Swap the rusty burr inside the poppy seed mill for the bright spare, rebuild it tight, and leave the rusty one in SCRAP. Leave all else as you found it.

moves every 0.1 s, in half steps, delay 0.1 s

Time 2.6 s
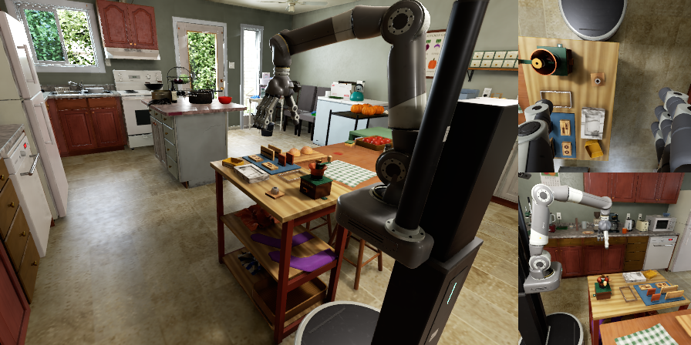C523 R520555506500600500416500445152t500408676i530590678m500590678r470590678e595475443

hold
B500500502
B500500506
B500500511
B500500517
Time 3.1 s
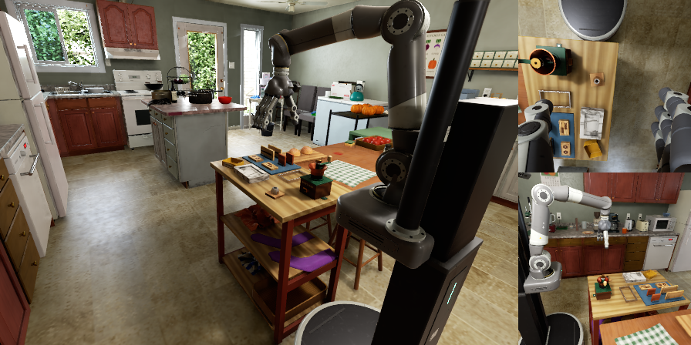C523 R518555505500600500417500444152t500408676i530590678m500590678r470590678e595475443

B500500523
B500500529
R500500498 B500500534
B500500539
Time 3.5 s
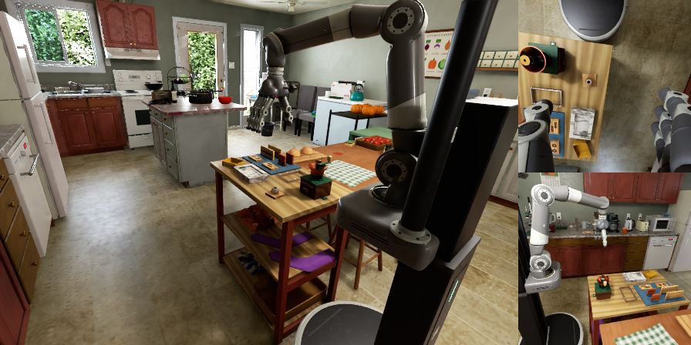C523 R511555496500600500422500437152t500408676i530590678m500590678r470590678e593475440

B500500543
B500500548
B500500553
B500500558
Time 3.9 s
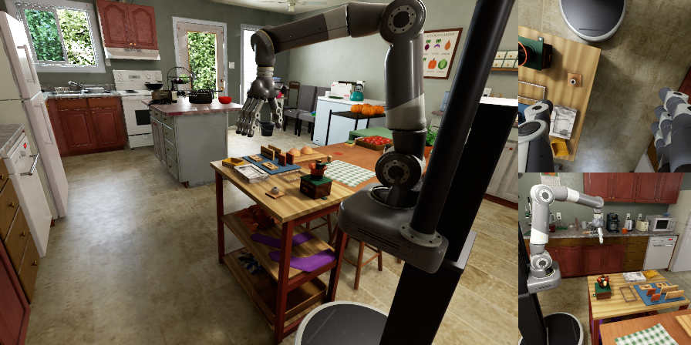C523 R501555479500600500433500426152t500408676i530590678m500590678r470590678e589475437

R498500498 B500500561
B500500565
B500500568
B500500571
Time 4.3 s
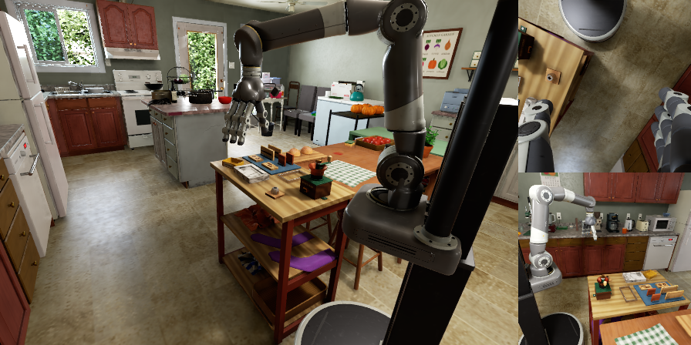C523 R490555454500600500449500414152t500408676i530590678m500590678r470590678e586476431

B500500574
B500500577
B500500580
B500500581
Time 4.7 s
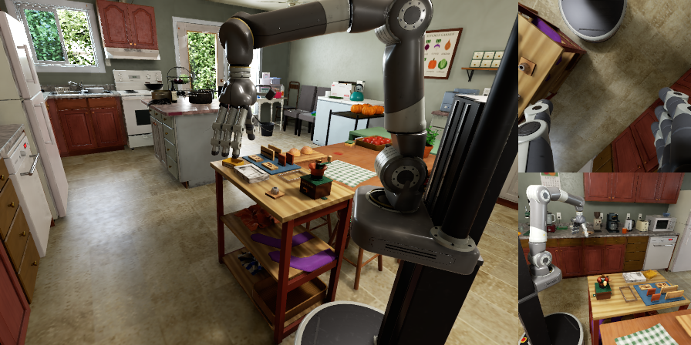C523 R485555423500600500470500405152t500408676i530590678m500590678r470590678e583476423

B500500582
B500500583
B500500584
B500500584
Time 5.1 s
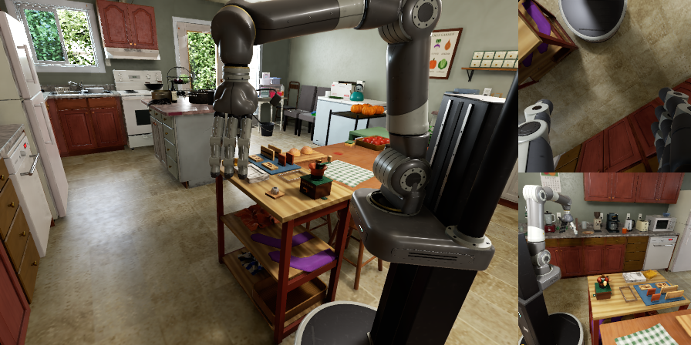C523 R488555389500600500495500400152t500408676i530590678m500590678r470590678e583476414

B500500584
B500500584
B500500583
B500500581
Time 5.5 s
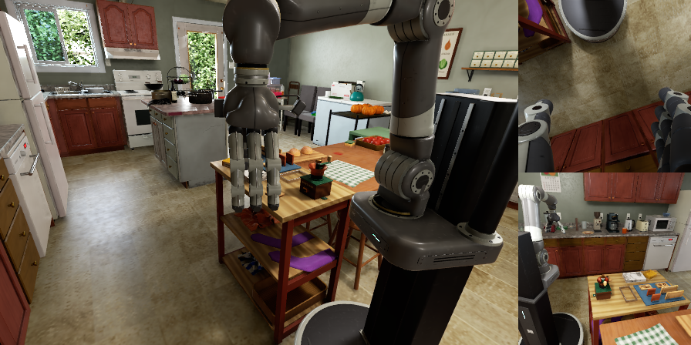C523 R499555357500600500521500402152t500408676i530590678m500590678r470590678e585476405

B500500579
B500500578
B500500575
B500500572
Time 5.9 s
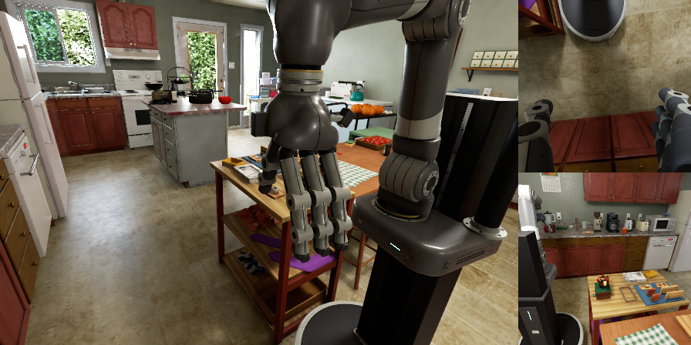C523 R517555330500600500544500410152t500408676i530590678m500590678r470590678e588476398

B500500569
B500500566
B500500562
B500500559
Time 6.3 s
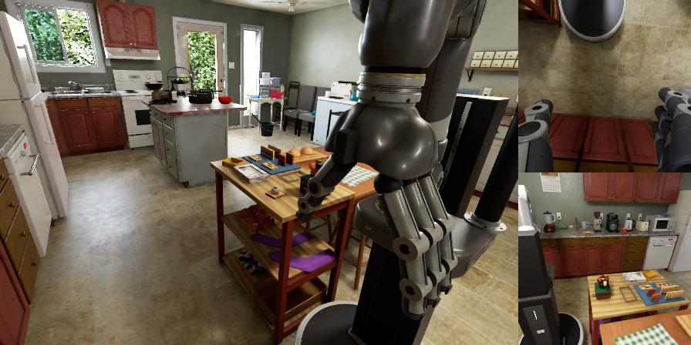C523 R536555312500600500562500421152t500408676i530590678m500590678r470590678e593476392

B500500554
B500500549
B500500545
R498500502 B500500540
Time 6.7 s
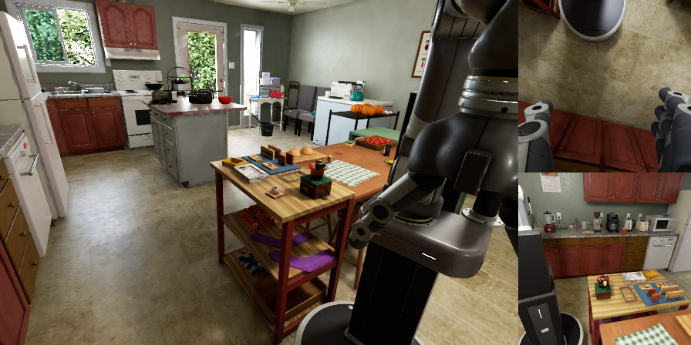C523 R554555300500600500573500432152t500408676i530590678m500590678r470590678e597476389

B500500535
B500500529
B500500524
B500500518
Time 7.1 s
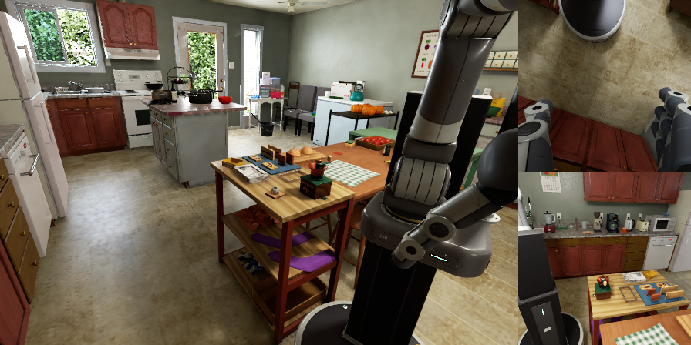C523 R565555295500600500579500439152t500408676i530590678m500590678r470590678e600475387

B500500513
R498498500 B500500507
hold
B503500496
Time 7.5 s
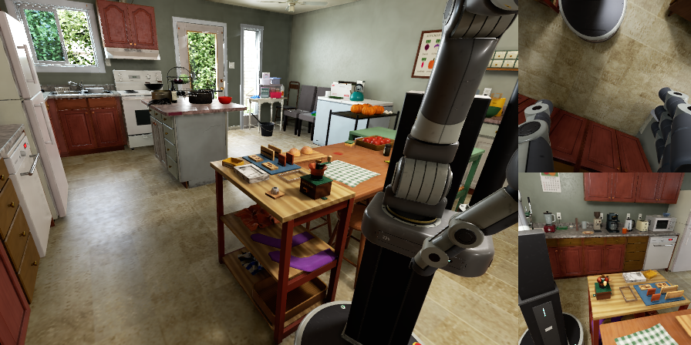C523 R568555294500600500581500441152t500408676i530590678m500590678r470590678e601475386

B507500491
B511500485
R498502500 B515500479
B519500474
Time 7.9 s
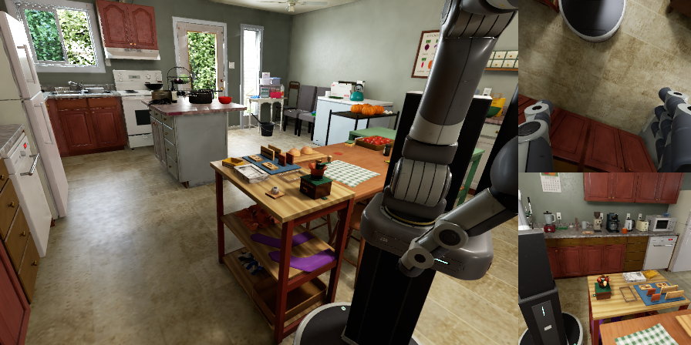C523 R560555293500600500578500438152t500408676i530590678m500590678r470590678e597475384

B522499470
B526499464
R498500500 B530499461
B533499457
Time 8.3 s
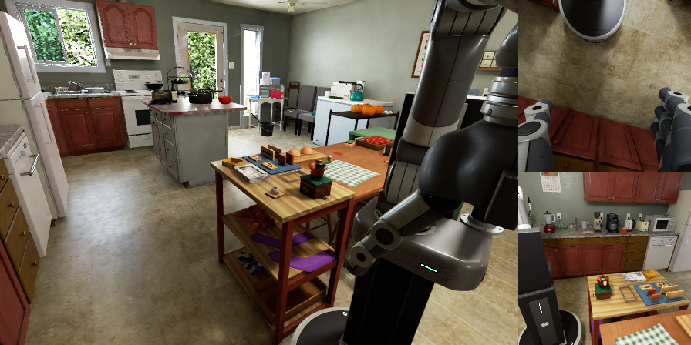C523 R540555291500600500571500430152t500408676i530590678m500590678r470590678e586475377

R498500500 B536498451
B540498446
R496500501 B543498444
B546497440
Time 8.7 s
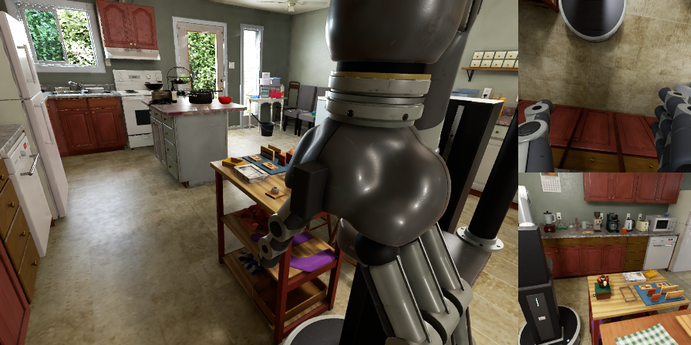C523 R509555292500600500559500419152t500408676i530590678m500590678r470590678e569475370

B548497436
R498500502 B551497434
B553497430
B555496426
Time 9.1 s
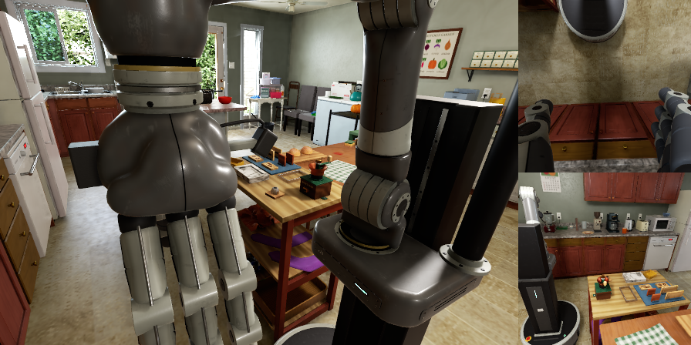C523 R470555300500600500541500409152t500408676i530590678m500590678r470590678e545475364

B557496424
B559496423
B560495421
B561495419
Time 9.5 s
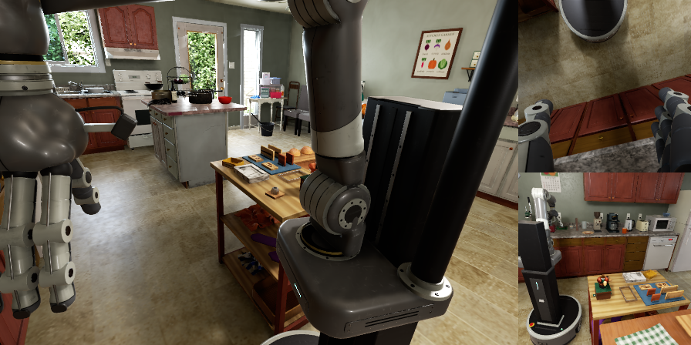C523 R429555320500600500517500402152t500408676i530590678m500590678r470590678e516475364

B562495420
R500500502 B563495418
B563494417
B563494417
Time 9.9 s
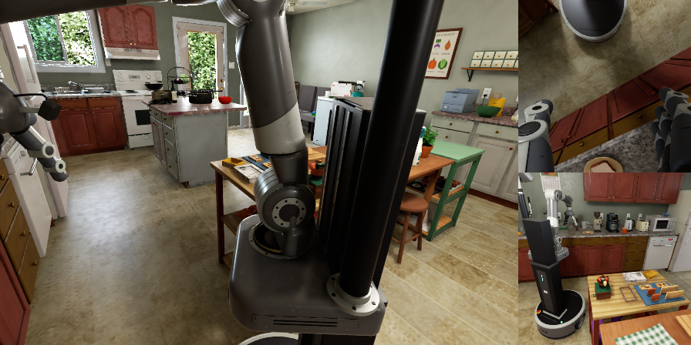C523 R391555352500600500491500400152t500408676i530590678m500590678r470590678e487475372

B563495419
B562495420
B562494418
B561494419
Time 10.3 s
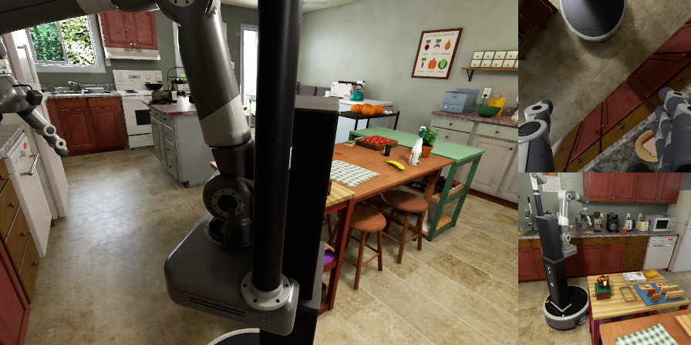C523 R363555392500600500466500406152t500408676i530590678m500590678r470590678e461475387

B560495423
B559495425
B557495425
B555495429
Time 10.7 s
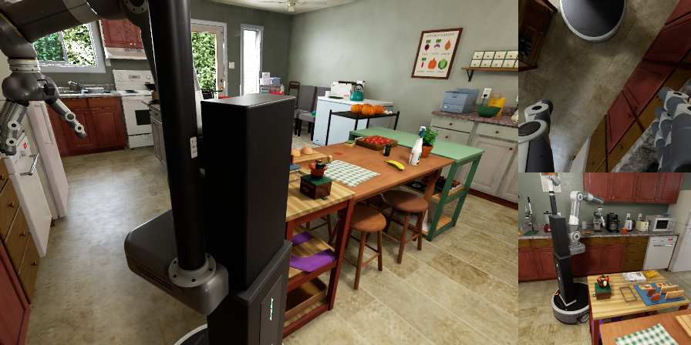C523 R346555436500600500444500417152t500408676i530590678m500590678r470590678e440475406

B553495433
B551496436
B548496440
B545497444
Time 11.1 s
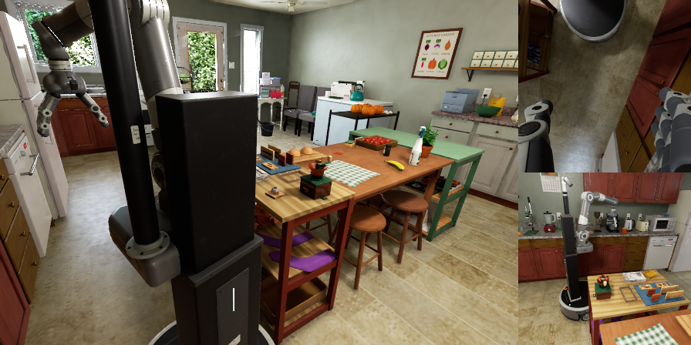C523 R341555477500600500427500431152t500408676i530590678m500590678r470590678e426475428

B543497449
B540497452
R500500500 B537498456
B533498462
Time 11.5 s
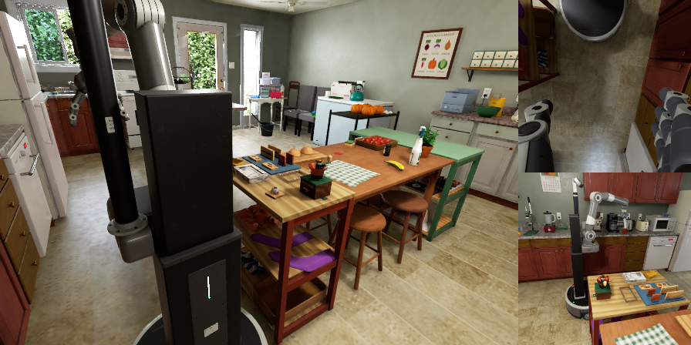C523 R344555510500600500417500445152t500408676i530590678m500590678r470590678e419475446

B530499467
R500498498 B526499472
B523499475
R500500498 B519499479
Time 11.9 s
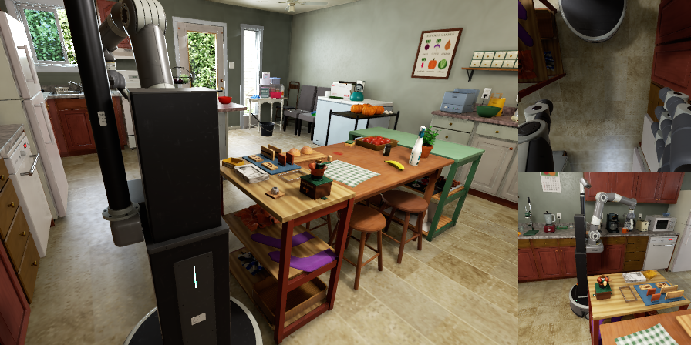C523 R348555530500600500411500454152t500408676i530590678m500590678r470590678e416475459

B515500484
R500500498 B511500489
B508500491
B504500494
